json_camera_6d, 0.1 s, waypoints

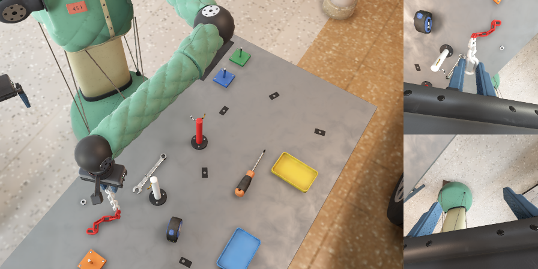R -554 -66 1238, -1 47 88, -89 40 -22, 110. L -255 144 1212, 0 48 88, -98 -19 10, 20. Base. Camera 1397, 1 -47 -88
{"right": {"position": [-0.554, -0.066, 1.238], "rotation": [0.454, 0.786, -0.419, -0.891, 0.398, -0.218], "gripper": 0.110}, "left": {"position": [-0.255, 0.144, 1.212], "rotation": [-0.213, 0.859, -0.466, -0.977, -0.189, 0.098], "gripper": 0.020}, "base": [0.000, 0.000, 0.000]}

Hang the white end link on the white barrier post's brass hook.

{"right": {"position": [-0.554, -0.066, 1.238], "rotation": [0.454, 0.786, -0.419, -0.891, 0.397, -0.220], "gripper": 0.110}, "left": {"position": [-0.210, 0.152, 1.251], "rotation": [-0.204, 0.861, -0.465, -0.979, -0.182, 0.092], "gripper": 0.000}, "base": [0.000, -0.001, 0.000]}
